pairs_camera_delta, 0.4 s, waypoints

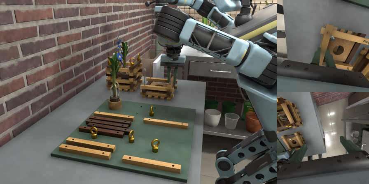R 126 -365 1332, 0 93 37, 29 -35 89, 110. L 162 -57 1126, 0 93 36, -96 -10 26, 17. Base. Camera 433, 0 -93 -36

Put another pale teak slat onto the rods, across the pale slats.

R: position x=+0 y=+0 z=+0 | L: position x=+0 y=+3 z=+1 rotation rx=+0.0 ry=+0.0 rz=+0.0 grip=+15 | base forward=+0 left=+0 turn_left=+0.0
